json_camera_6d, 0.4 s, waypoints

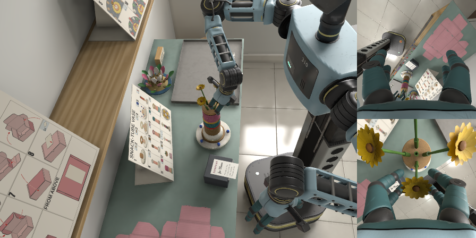R 179 -59 1306, -5 42 91, 70 -63 33, 45, tips 19 -31 131, 19 30 131, -19 30 131, -19 -33 131. L 249 241 795, 14 56 81, -88 45 -16, 112, tips 19 66 131, 19 -66 131, -19 -66 131, -19 66 131. Base. Camera 1362, -14 -56 -81
{"right": {"position": [0.179, -0.059, 1.306], "rotation": [-0.713, -0.650, 0.262, 0.699, -0.632, 0.334], "gripper": 0.045, "thumb": [0.019, -0.031, 0.131], "index": [0.019, 0.030, 0.131], "middle": [-0.019, 0.030, 0.131], "ring": [-0.019, -0.033, 0.131]}, "left": {"position": [0.249, 0.241, 0.795], "rotation": [0.456, 0.694, -0.558, -0.879, 0.449, -0.160], "gripper": 0.112, "thumb": [0.019, 0.066, 0.131], "index": [0.019, -0.066, 0.131], "middle": [-0.019, -0.066, 0.131], "ring": [-0.019, 0.066, 0.131]}, "base": [0.000, 0.000, 0.000]}

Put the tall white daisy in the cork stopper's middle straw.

{"right": {"position": [0.179, -0.064, 1.295], "rotation": [-0.713, -0.650, 0.262, 0.699, -0.632, 0.334], "gripper": 0.049, "thumb": [0.019, -0.033, 0.131], "index": [0.019, 0.032, 0.131], "middle": [-0.019, 0.032, 0.131], "ring": [-0.019, -0.033, 0.130]}, "left": {"position": [0.249, 0.241, 0.796], "rotation": [0.455, 0.694, -0.558, -0.879, 0.449, -0.160], "gripper": 0.112, "thumb": [0.019, 0.066, 0.131], "index": [0.019, -0.066, 0.131], "middle": [-0.019, -0.066, 0.131], "ring": [-0.019, 0.066, 0.131]}, "base": [0.000, 0.000, 0.000]}
